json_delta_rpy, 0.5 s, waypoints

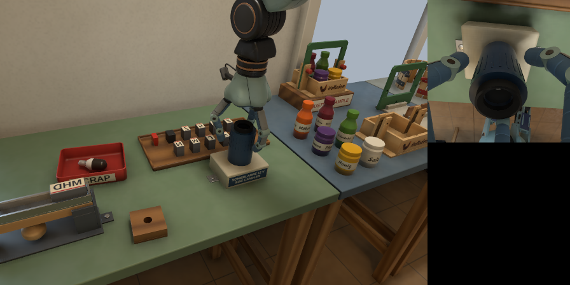R 441 295 100, 1 0 -100, -9 -100 0, 72, tips 0 -45 146, 40 16 146, -34 28 146. Base. Camera -115 437 453, 83 -12 -55, -10 -99 6

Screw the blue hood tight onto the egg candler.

{"arm": {"position": {"x": -2.2, "y": -1.0, "z": 62.0}, "rotation": {"roll": 3.8, "pitch": 1.9, "yaw": -2.9}, "grip": 1.00, "thumb": {"thumb_x": 0.0, "thumb_y": -36.3, "thumb_z": 0.2}, "index": {"index_x": 30.2, "index_y": 24.3, "index_z": 0.4}, "middle": {"middle_x": -36.1, "middle_y": 13.8, "middle_z": 0.5}}, "base": {"forward": -0.2, "left": -0.2, "turn_left": 0.0}}
